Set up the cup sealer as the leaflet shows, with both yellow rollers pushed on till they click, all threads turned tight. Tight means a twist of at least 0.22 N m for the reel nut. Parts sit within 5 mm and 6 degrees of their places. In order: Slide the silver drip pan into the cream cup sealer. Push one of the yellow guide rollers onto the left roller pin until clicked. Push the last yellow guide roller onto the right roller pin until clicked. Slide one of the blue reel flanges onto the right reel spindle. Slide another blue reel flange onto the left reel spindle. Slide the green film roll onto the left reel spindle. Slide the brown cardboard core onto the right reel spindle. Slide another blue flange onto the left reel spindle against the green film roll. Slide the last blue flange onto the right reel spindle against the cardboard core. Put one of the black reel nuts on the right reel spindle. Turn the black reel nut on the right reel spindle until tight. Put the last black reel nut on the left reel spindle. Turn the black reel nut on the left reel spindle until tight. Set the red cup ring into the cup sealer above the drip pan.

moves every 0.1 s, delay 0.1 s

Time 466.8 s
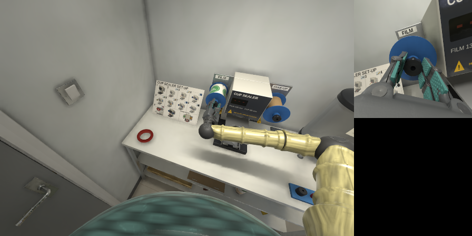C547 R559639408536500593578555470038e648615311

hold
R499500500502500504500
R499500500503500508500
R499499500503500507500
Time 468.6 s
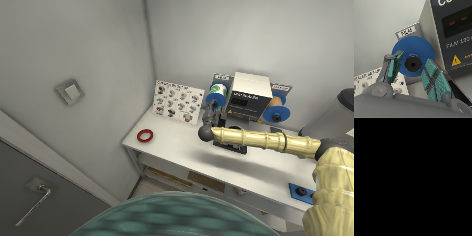C547 R556640401533502594575560472056e649617310

R464511481491487494500
R454516487490484493500
R448519492491483493500
R446521494492482493500
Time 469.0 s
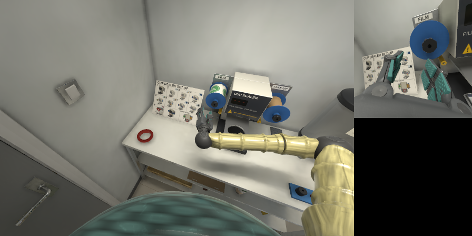C547 R537647395512513598586549483056e646616314

R446521495492483493500e482503517
R446521496493483493540
R446521498493483493540
R446521499494483493540
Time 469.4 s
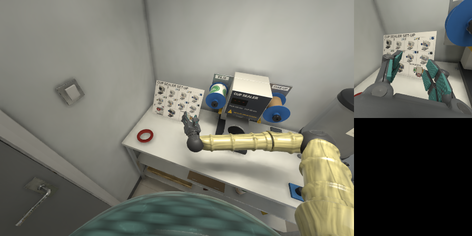C547 R513656393489523597592538501081e636617322

R446521499495483493525
R446522499495483492500
R446522500495484492500
R445523500495484492500
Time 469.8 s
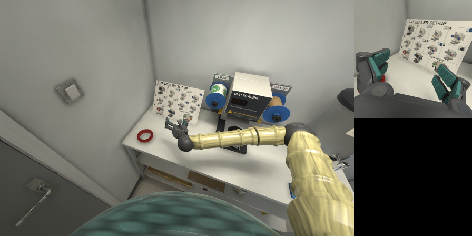C547 R490666393470532590594528521106e623616332

R446522501495484491500
R447522501495484490500
R447523501496484490500
R448524501496484490500
